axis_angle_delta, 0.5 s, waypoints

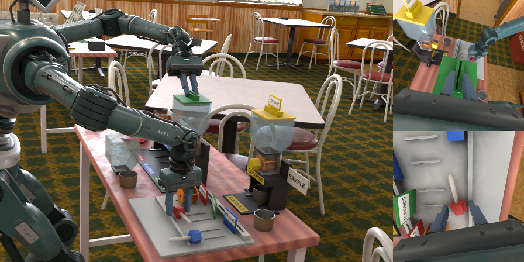R 393 -432 31, 0 0 -100, -99 -15 0, 47. L 506 -197 304, 0 -71 -71, -100 0 0, 18. Base. Camera -74 -1553 667, 39 87 -31, 92 -38 8

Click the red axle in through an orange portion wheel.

right position: 0.0 0.0 0.0; rotation: 0.10 0.99 0.00 0.5; gripper: 1.0
left position: 0.0 0.0 0.0; rotation: 0.39 0.92 0.02 0.1; gripper: 3.1
base: 0.0 0.0 0.0
